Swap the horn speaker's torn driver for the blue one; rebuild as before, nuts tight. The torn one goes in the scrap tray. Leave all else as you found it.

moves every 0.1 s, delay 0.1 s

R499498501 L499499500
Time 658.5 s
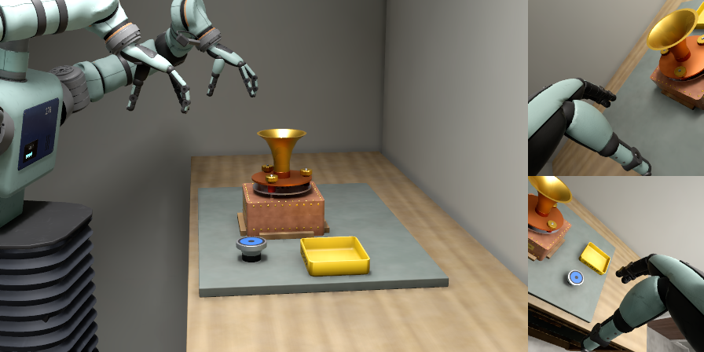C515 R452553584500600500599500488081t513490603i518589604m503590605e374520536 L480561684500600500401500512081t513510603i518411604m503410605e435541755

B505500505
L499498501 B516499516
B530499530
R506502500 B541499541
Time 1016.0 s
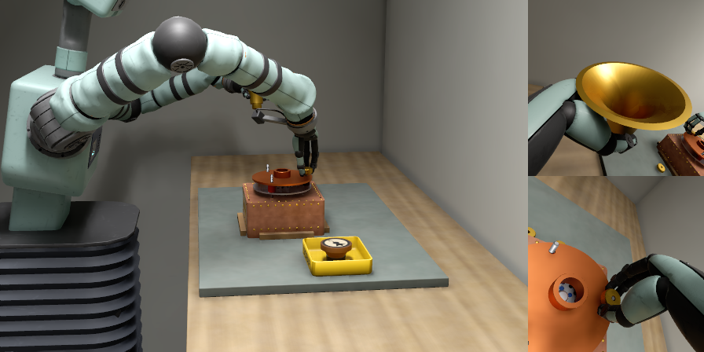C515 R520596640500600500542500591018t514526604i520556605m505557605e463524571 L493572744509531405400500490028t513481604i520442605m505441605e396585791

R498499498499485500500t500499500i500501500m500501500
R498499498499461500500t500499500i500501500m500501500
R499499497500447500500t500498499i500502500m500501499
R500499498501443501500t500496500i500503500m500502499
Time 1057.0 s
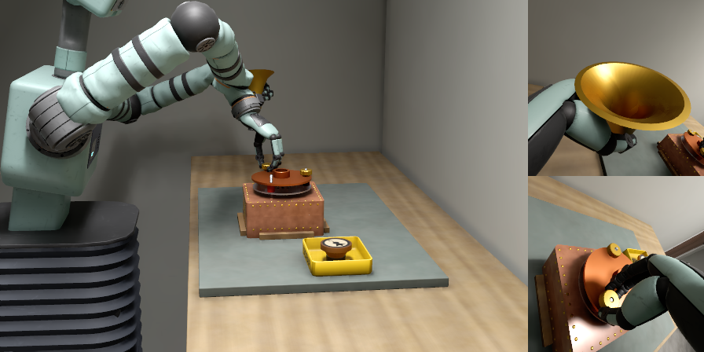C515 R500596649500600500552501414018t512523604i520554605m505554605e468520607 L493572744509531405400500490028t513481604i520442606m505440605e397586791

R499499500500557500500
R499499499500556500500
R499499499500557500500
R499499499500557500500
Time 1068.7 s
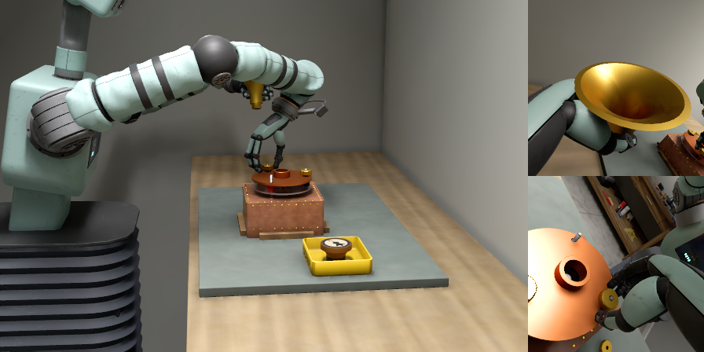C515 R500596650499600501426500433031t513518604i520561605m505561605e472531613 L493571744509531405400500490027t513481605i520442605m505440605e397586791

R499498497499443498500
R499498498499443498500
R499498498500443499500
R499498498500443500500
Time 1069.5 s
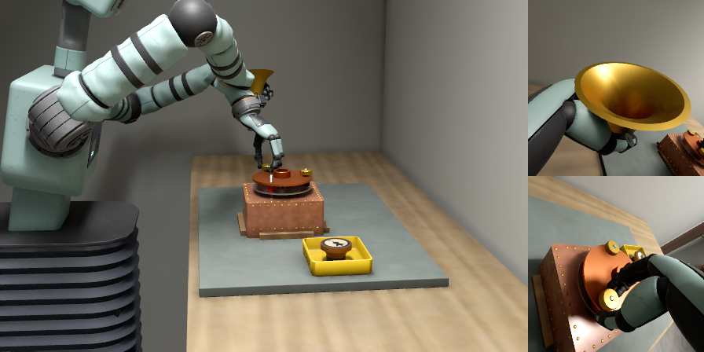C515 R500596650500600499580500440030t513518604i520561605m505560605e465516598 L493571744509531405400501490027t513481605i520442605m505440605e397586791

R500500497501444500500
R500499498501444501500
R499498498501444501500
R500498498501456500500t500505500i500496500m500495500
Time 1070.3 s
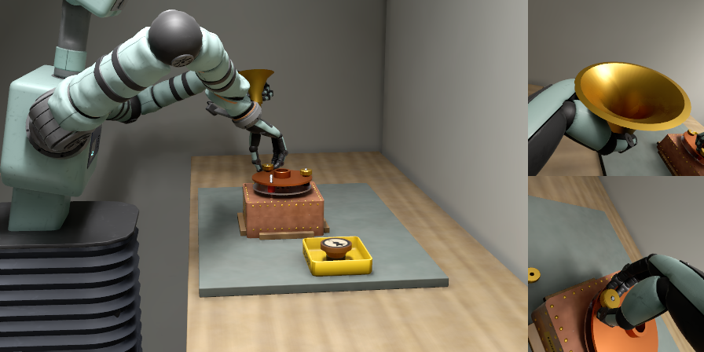C515 R500596649500600500587500550023t513522604i520558605m505557605e462522571 L493572744509531405400500490027t513481605i520442605m505440605e397586791

R499499498500534500500t501510497i500496499m500495498
R499499499500550500500t501511497i500495499e508485543
R499498500500555500500t501511497i499494499m500494498
R500498500500557499500t502512497m500493498
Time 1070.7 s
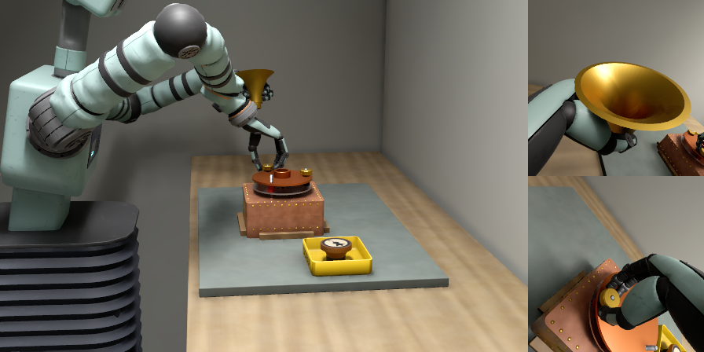C515 R500596649499600500600501498020t512524604i520557605m506557605e464517587 L493571744509531405400500490027t513481605i520442605m505440605e397586791

R500499499499558499500t502514496i499493498m499492497
R499499498499558500500t503517495i499493498m499491497
R499498498500558500500
R500498499499558499500t503519494i499491498m500491497
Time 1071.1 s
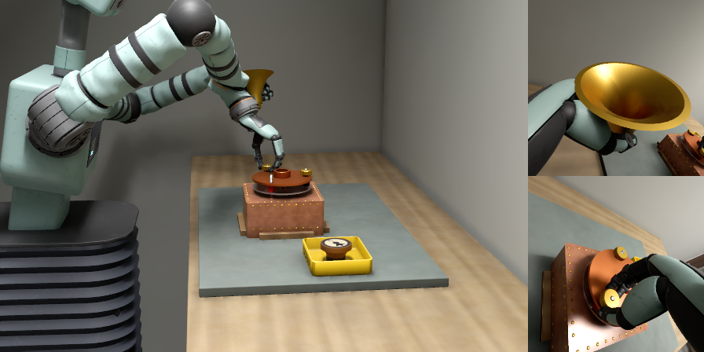C515 R500596649499600500563501422019t512524604i520556605m505555605e466518606 L493572744509531405400500490027t513481605i520442605m505440605e397586791

R500499499499557500500
R500499498500557500500
R500499498500557500500
R499499498500557500500
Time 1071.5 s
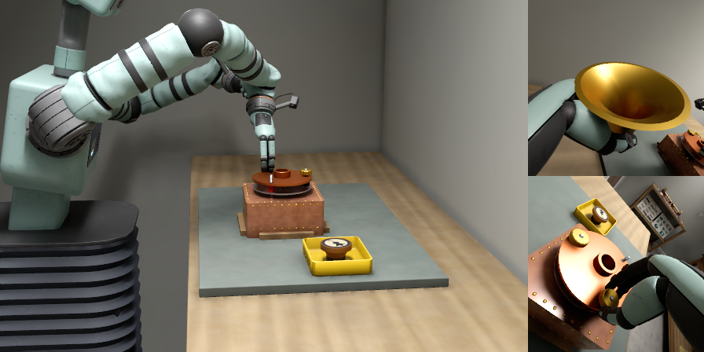C515 R500596650500600500480500402018t511524604i521555605m505555605e470526615 L493572744509531405400500490027t513481605i520442605m505440605e397586791

R499499498500557500500
R499499497500557500500
R499499497500557500500
R499499497500557500500
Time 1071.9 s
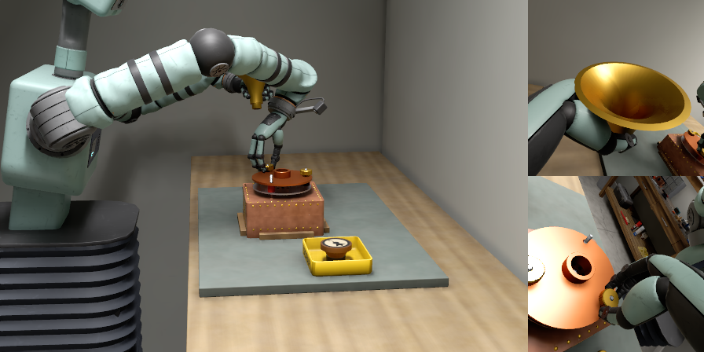C515 R500596650500600500412500452018t511524604i521555605m505554605e475535608 L493572744509531405400500490027t513481605i520442605m505440605e397586791

R498499497500557500500t505519493 Lt501487497i500506499m500506498
R498499497500557500500
R498499497501558500500
R498499497501558500500
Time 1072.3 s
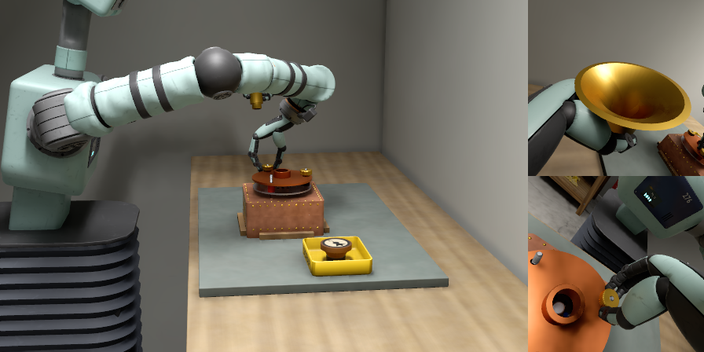C515 R501596649500600499407500536018t511524604i521555605m505554605e476541587 L493572744509531405400500490027t513481605i520442605m505440605e397586791

R497499497501558500500
R497499497501558500500
R498499498501558499500
R498499498501557499500
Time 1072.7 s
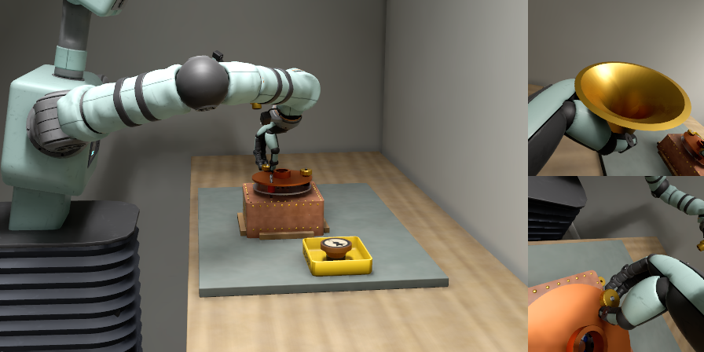C515 R501597649500600499468501595018t512525604i521555605m505555605e468539568 L493571744509531405400500490027t513481605i520442605m505440605e397586791

R497499499501553500500e479462493
R497499500502545500500e480447515
R498498499501526499500
hold
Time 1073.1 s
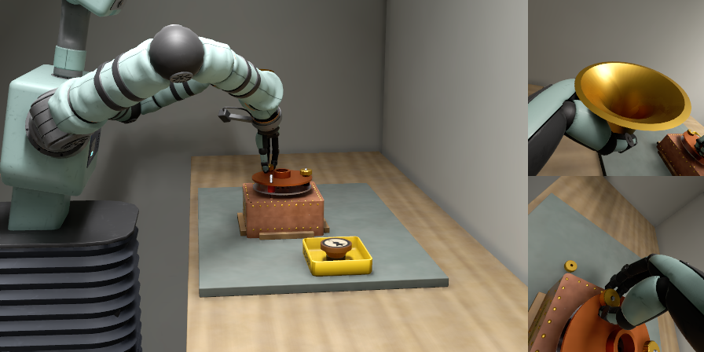C515 R500596649500600500539500592018t512525604i521555605m505555605e460522569 L493571744509531405400500490027t513481605i520442605m505440605e397586791

R498498499500501500500
hold
Rt503513496i498493498m500494498
R498498500500500499500t501504499i499498499m500498499e500496505
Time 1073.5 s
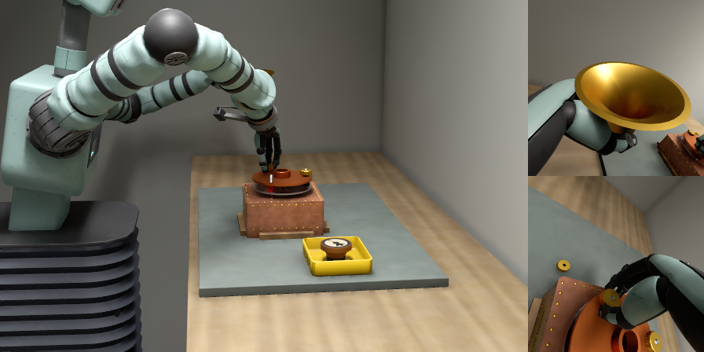C515 R500596649499600500542500591018t512525604i521556605m505555605e460521569 L493572744509531405400500490027t513481605i520442605m505440605e397586791

R498499500500497499500t500499500i500501500m500501500e502500503
R498499500500479500500t500499500m500501500e512529488
R499499499500462500500t500499500i500502500m500502500e521552484
R501499497500452500500t500499500i500503500m500502500
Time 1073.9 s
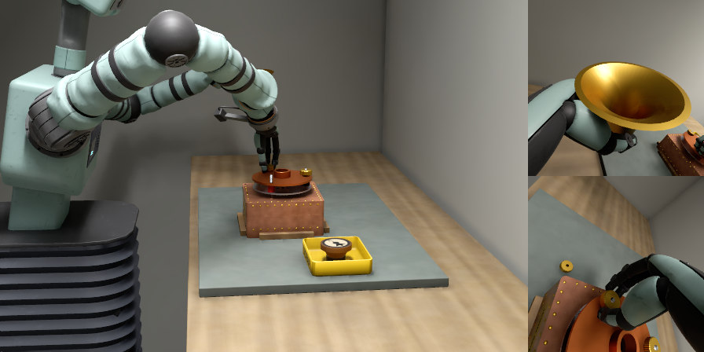C515 R500596649500600499521501598023t512521604i520556605m505557605e464531566 L492571744509531405400501490027t513481605i520442605m505440605e397586791

R500499498500446500500t500497500i500504500m500504500
R499499500501443500500
R498499500501443500500t500498500
R498499500500443500500i500501500
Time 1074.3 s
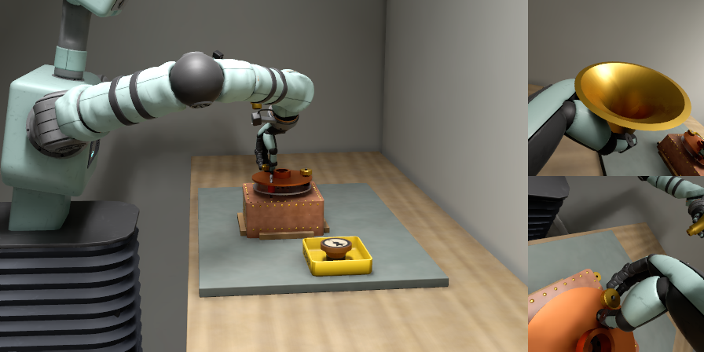C515 R501597649500600500443500582029t512519604i520560605m505561605e473541577 L493571744509531405400500490027t513481605i520442605m505440605e397586791

R499499499499443500500t501499500
R499498499499442499500
R499498499499442499500
R498498499499443499500
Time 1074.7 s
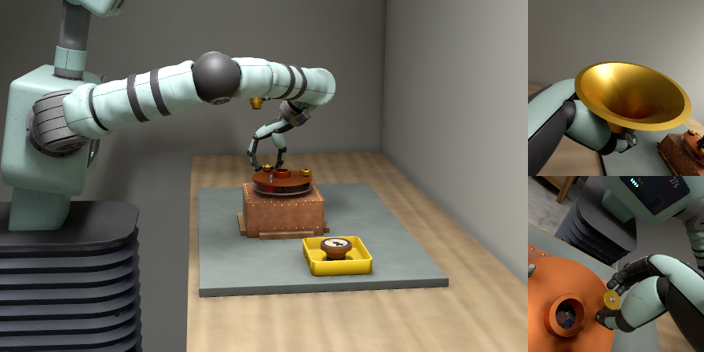C515 R501596649499600501400499509030t513519604i520561605m505561605e477539600 L493572744509531405400500490027t513481605i520442605m505440605e397586791

R498498499499443499500
R499498498499443498500
R499498497499442498500
R499498497499442498500
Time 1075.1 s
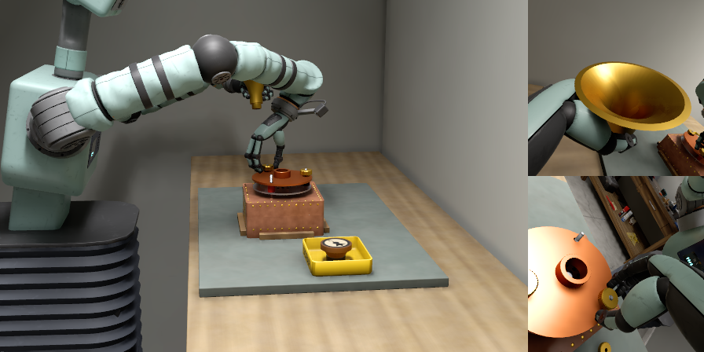C515 R500596650499600501428500430030t513518604i520561605m505561605e472531614 L493572744509531405400500490027t513481605i520442605m505440605e397586791

R500498497499442499500
R499498498499443499500
R499498498500444499500
R499498498500444500500
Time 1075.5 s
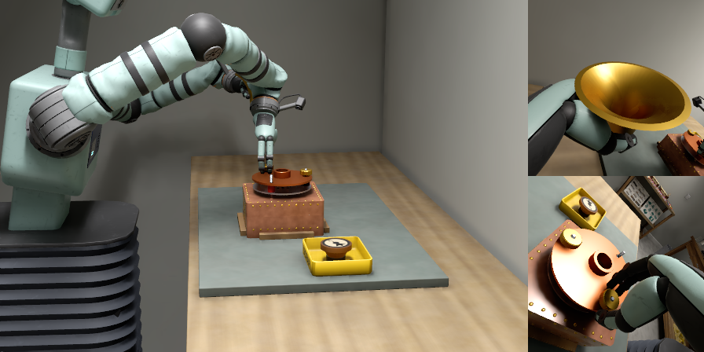C515 R500596649500600500509500400030t513518604i520561605m505561605e468521611 L493571744509531405400500490027t513481605i520442605m505440605e397586791

R499498498500444500500
R499499499501444500500
R499499499501444500500
R500499498501444500500
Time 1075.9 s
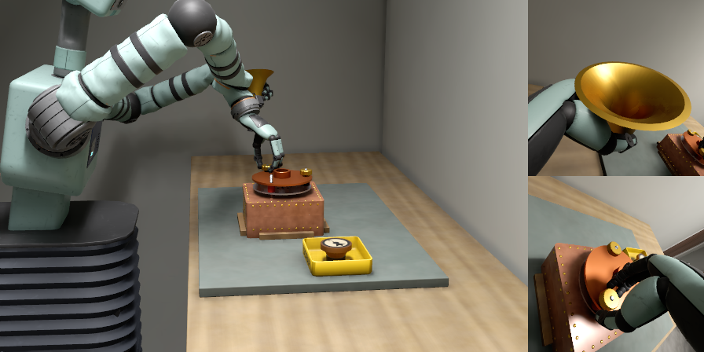C515 R500596650500600499582500443029t513518604i520561605m505559605e465516597 L492571744509531405400501490027t513481605i520442605m505440605e397586791

R500499497501444500500
R500499498501444500500
R499498498501444501500i500499500
R499498498501460500500t500504500i500495500m500495500
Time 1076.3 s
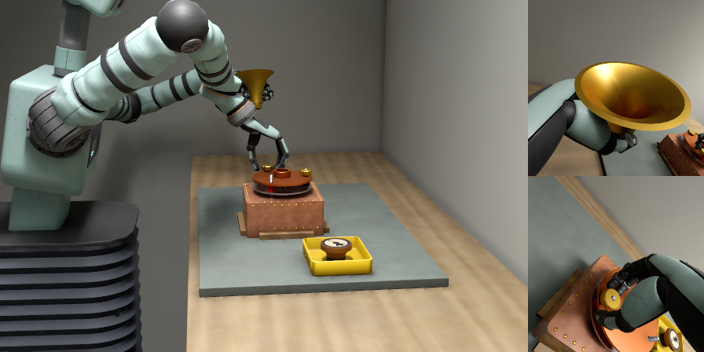C515 R500597649500600499596501526030t513518604i520561605m505561605e462520575 L493571744509531405400500490027t513481605i520442605m505440605e397586791

R501498498501483500500
R501499499i500495500
R500499499501502500500t500503501i499500500m500501500
R499499499500517500500
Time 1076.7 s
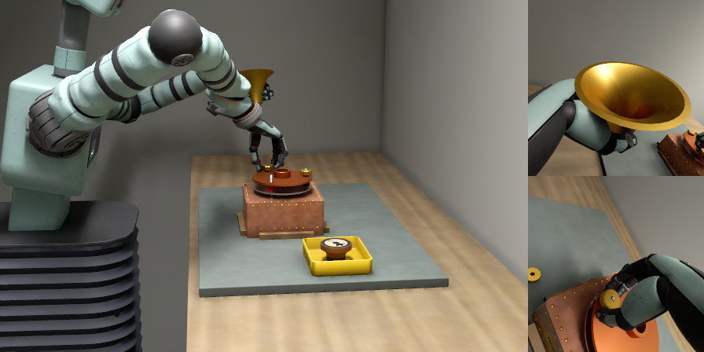C515 R500596649500600500586500551022t513522604i520556605m505557605e462522571 L493572744509531405400500490027t513481605i520442605m505440605e397586791

R498499498500538500500t500503499i499497499m500497499
R499498499500552500500t501509497i499493498m500493498e508486545
R500498500500556500500t501516494i499489497m500490496
R499499500499557500500t502517494i499489497m500491497
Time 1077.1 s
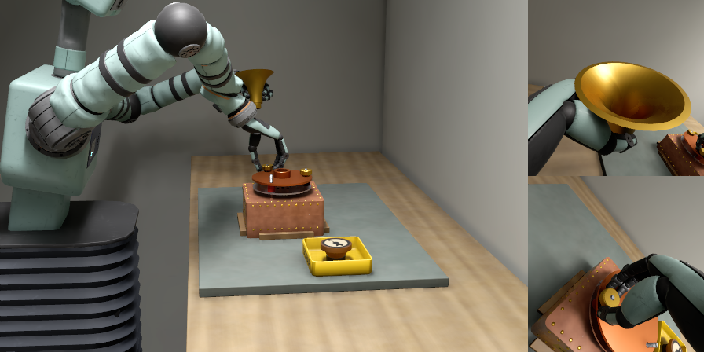C515 R500597649499600500600501493020t513524604i520556605m505556605e464517588 L493571744509531405400500490027t513481605i520442605m505440605e397586791

R499498499499558499500t502518494
R499498498500558499500t503517494i498490497
R499498499500558500500m500492497
R499498499500557500500t504518494
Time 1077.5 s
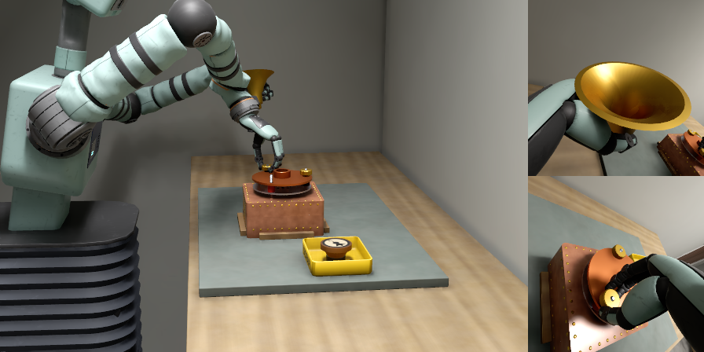C515 R500597649500600501559501419018t512524604i520555605m505555605e466519607 L493572744509531405400500490027t513481605i520442605m505440605e397586791

R499499498499556500500
R499499498499556500500
R499498498500556500500
R499498498500556500500
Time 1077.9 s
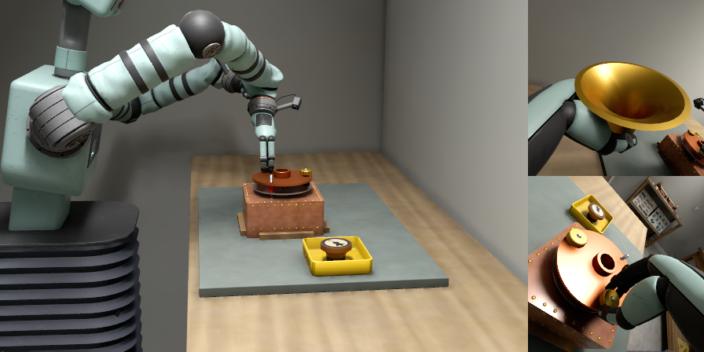C515 R500597650500600500475500403018t513524604i520555605m505555605e470526615 L493572744509531405400500490027t513481605i520442605m505440605e397586791

R499499498500556500500
R499499498500556499500
R498499498500556499500
R498499498500556500500
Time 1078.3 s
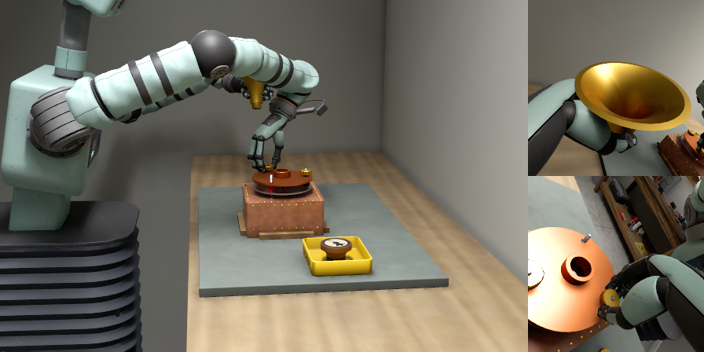C515 R501597650500600500410500456018t513524604i520555605m505555605e475536607 L493571744509531405400500490027t513481605i520442605m505440605e397586791

R499499497500557500500
R498499497501557500500
R498499497501557499500
R498499498501557499500
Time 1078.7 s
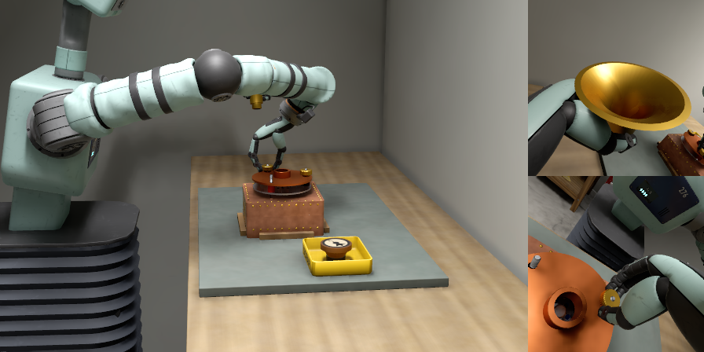C515 R501597649500600499409500541018t512524604i520555605m505555605e476542585 L493572744509531405400500490027t513481605i520442605m505440605e397586791

R498499498501557499500
R498499498501557499500
R498499498501556499500
R498498499501552499500
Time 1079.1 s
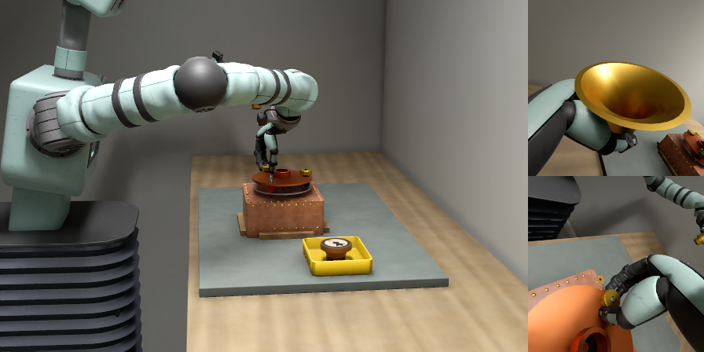C515 R500597649500600499473501596018t512525604i520555605m505555605e468539567 L493571744509531405400500490027t513481605i520442605m505440605e397586791

R498498499501546499500e482466495
R497499500501540499500e481448514
R497498499501526499500e486457520
R498498499
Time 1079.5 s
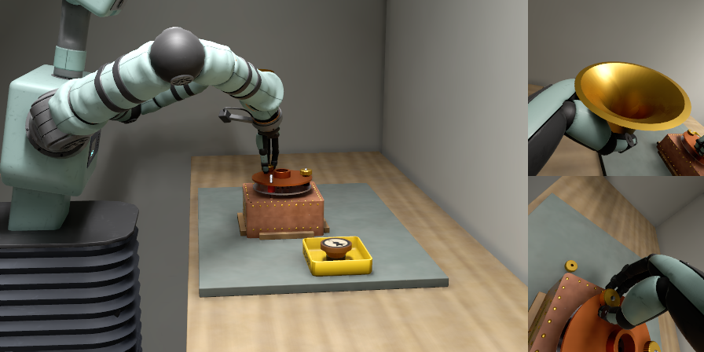C515 R500597649499600500538501592018t512525604i520555605m505555605e460522569 L493571744509531405400500490027t513481605i520442605m505440605e397586791

R498498499500501499500
Rt505517494
hold
hold
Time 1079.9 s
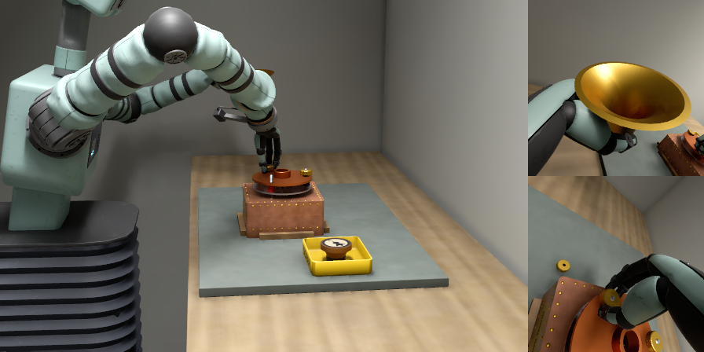C515 R500597649499600500542500591018t513525604i520555605m505555605e460520570 L493572744509531405400500490027t513481605i520442605m505440605e397586791

hold
Rt503515496i499491498e500497504
R498499499500498500500t501506498i500496499m500497499
R498499500500481500500t500499500i500501500m500501500e511527488
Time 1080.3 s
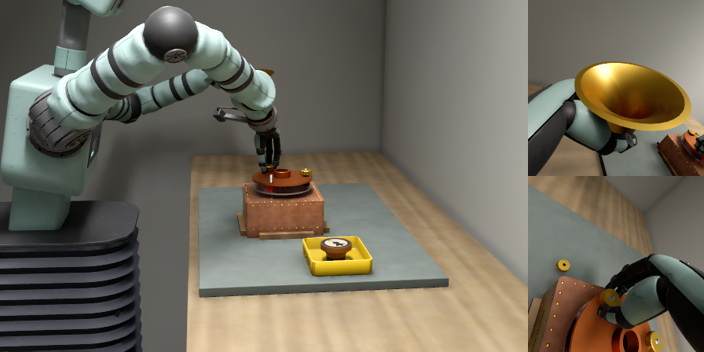C515 R500597649500600500541500591019t514524604i520556605m505555605e460520570 L493572744509531405400500490027t513481605i520442605m505440605e397586791

R498499499500463500500t500499500e520552481
R499499498500452500500t501499500i500503500m500502500
R499499498501446500500t500499500i500503500m500502500
R498499499501443500500t500497500i500503500m500503500
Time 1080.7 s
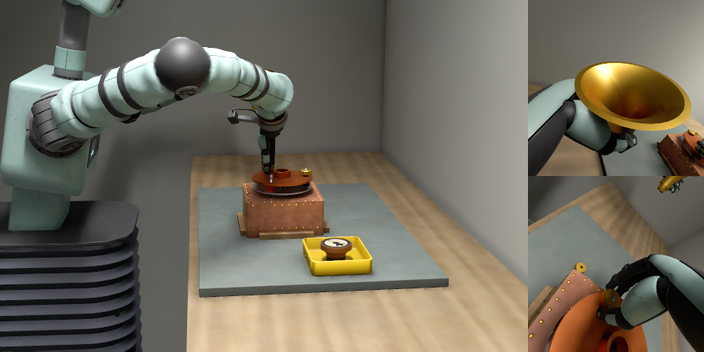C515 R501597649500600499485501599023t514522604i520558605m505557605e468538569 L493571744509531405400500490027t513481605i520442605m505440605e397586791

R498499500501442500500m500503500
R499499500500443500500i500501500
R499499500500443500500t500498500m501500500
R499499500500443500500m500499500
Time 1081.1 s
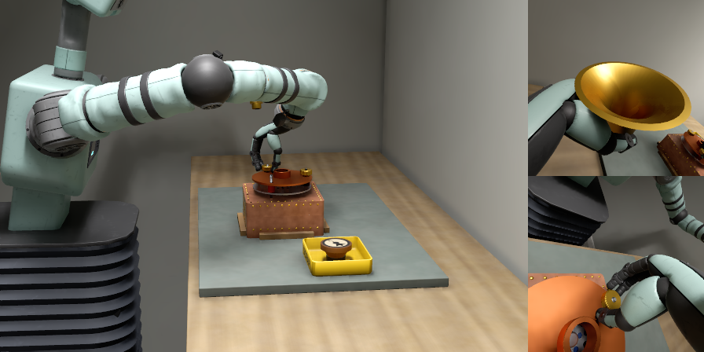C515 R500597649500600500415500552028t514520604i520561605m505561605e476541587 L493571744509531405400500490027t513481605i520442605m505440605e397586791

R499499500499443500500
R499499500499443499500
R499499499499443499500i500497500
R500499497499443499500i501494499
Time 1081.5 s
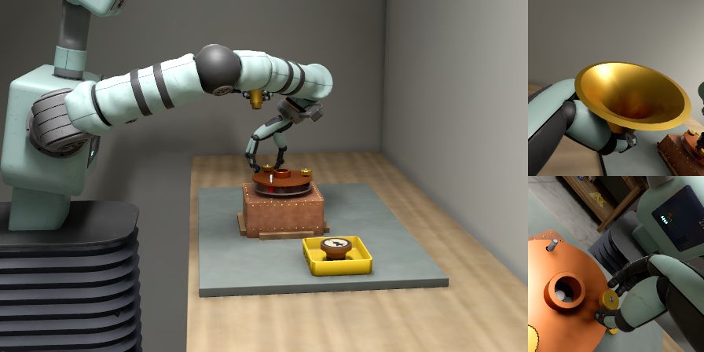C515 R500597650499600501405500469031t514519604i519566606m505560605e475536608 L493572744509531405400500490027t513481605i520442605m505440605e397586791

R502499494500442499500t500501500i501492499
R504499492500441499500i503490498
R507500491499441498500i506490498
R510501491500441498500i507491499
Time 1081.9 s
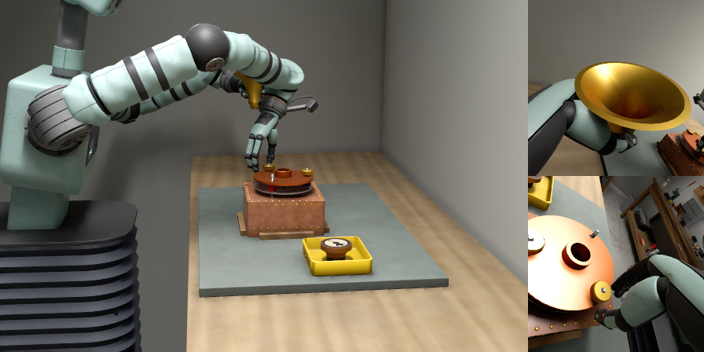C515 R497596651498600501462500408029t514519604i513562605m504559605e470526615 L491571745509530405400501490027t513481605i520442605m505440605e397585791

R513504492500440498500i508493500
R511506495500441500500t499499500i505499501m501501500
R502499500501442500500i503500500
R495497501501442499500i502503501
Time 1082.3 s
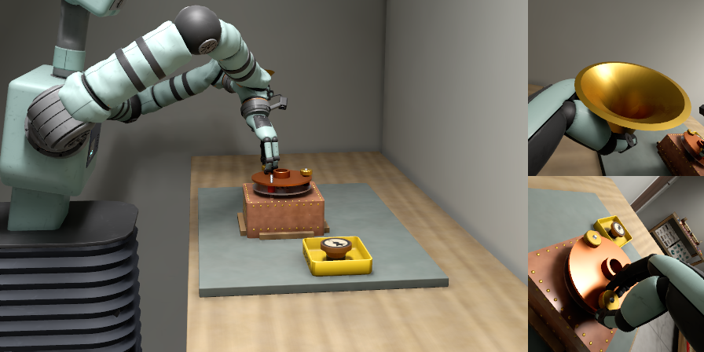C515 R501597648498600499547500412026t514518604i520554604m504557604e466518606 L494572743509531405400500491027t513481605i520442605m505440605e398586791

R496498500501442499500t500501500i501504501m501506502
R499499499501442500500m501506502
R500500498501443501500i499502500m501503501
R499499498501443501500i498502500m501500500
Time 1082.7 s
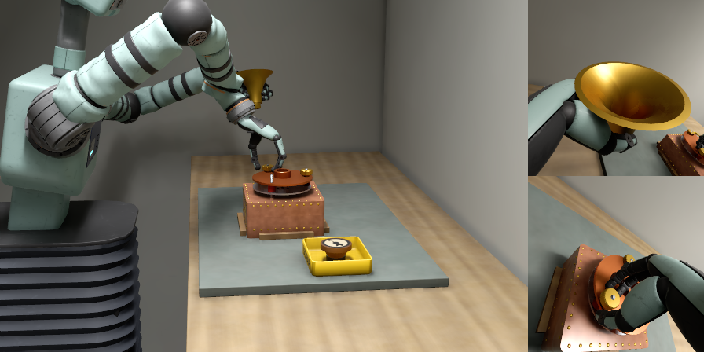C515 R500597649500600499598500480029t513519604i522559605m505561605e464517587 L493571744509531405400500490027t513481605i520442605m505440605e397586791

R498499499501443500500
R499498499501457500500t499504500i499496500m500495500
R499498499501481500500
R499499499m499495500
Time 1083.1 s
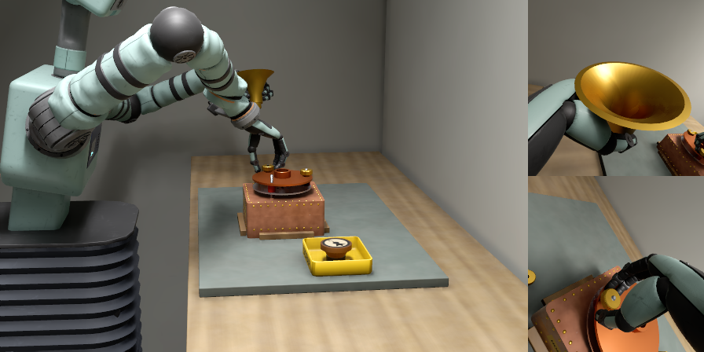C515 R500597649500600499587500549026t513520604i520559605m506559605e462522572 L493571744509531405400501490027t513481605i520442605m505440605e397586791

Rt500503500i500501500m499500500
R498499499501513501500t500503500i499498500m500498499
R498499499501534501500t501510498i499494499m500494498
R499499499500548500500t502517494i499490497m500489496
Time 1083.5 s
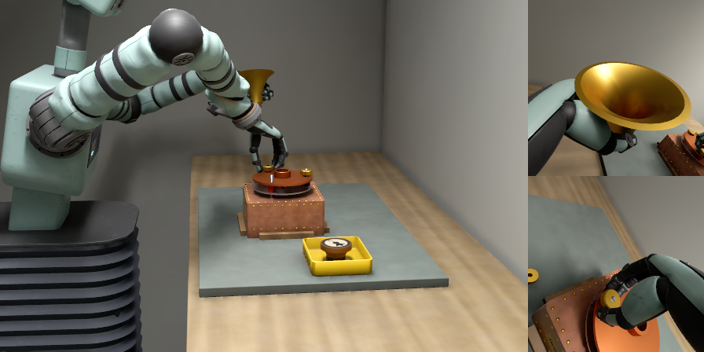C515 R500597649499600500593501536022t512523604i520558605m505558605e463520576 L493571744509531405400500490027t513481605i520442605m505440605e397586791

R499499499499554499500i499490497e507486551
R499499499499555499500t502517494i499489497m499488496
R499499499500555500500
R499499498500555500500
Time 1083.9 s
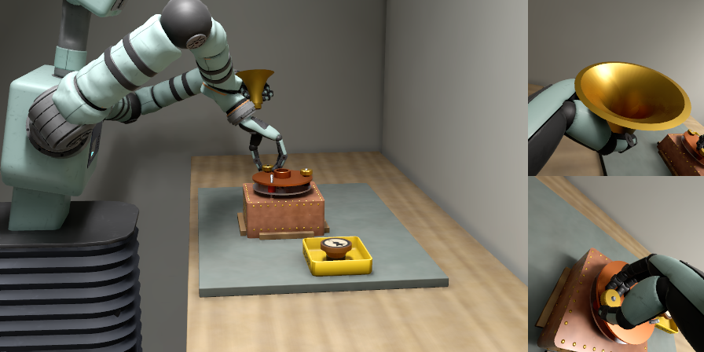C515 R500597649500600500591500458019t513525604i521555605m505556605e465516597 L493572744509531405400500490027t513481605i520442605m505440605e397586791

R498499498500555500500i498491497
R498499498500555500500
R498499499499554500500
R498499499499554500500
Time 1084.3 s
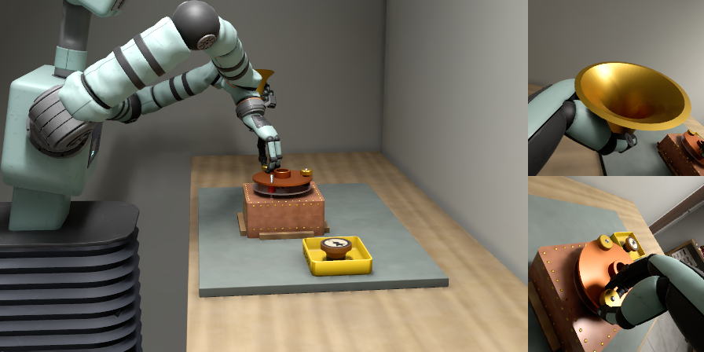C515 R500597649500600500529501404018t513524604i521555605m505555605e467521612 L493572744509531405400500490027t513481605i520442605m505440605e397586791

R498499498500554500500
R498499498500553500500
R498499498500553500500
R498499498500554499500
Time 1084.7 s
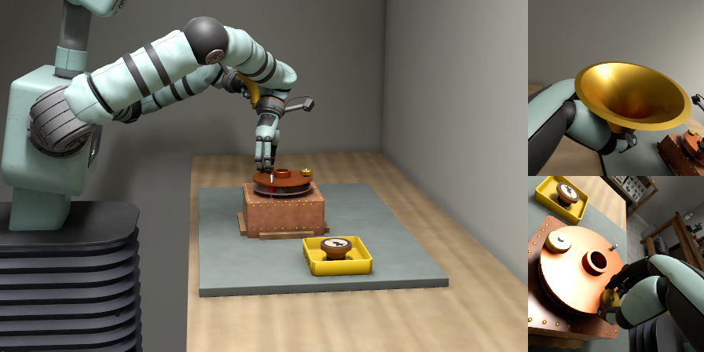C515 R501597649500600500449500414018t513524604i521555605m505554605e471529615 L493572744509531405400500490027t513481605i520442605m505440605e397586791

R498499498500554499500t500519494i498492498m500492497
R498499498500554500500
R498499498501554500500
R498499498501542500500
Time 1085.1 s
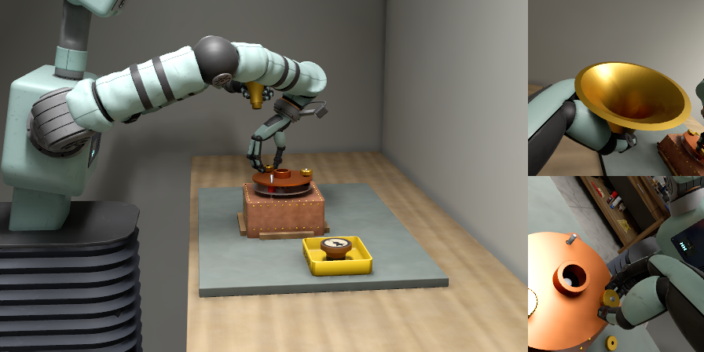C515 R501597649500600499402500480018t512524604i520554605m505555605e476538602 L493571744509531405400500490027t513481605i520442605m505440605e397586791

R498499499500520501500
R498499500500505500500
Rt505517495i499494499 Lt502487497i498506499
hold
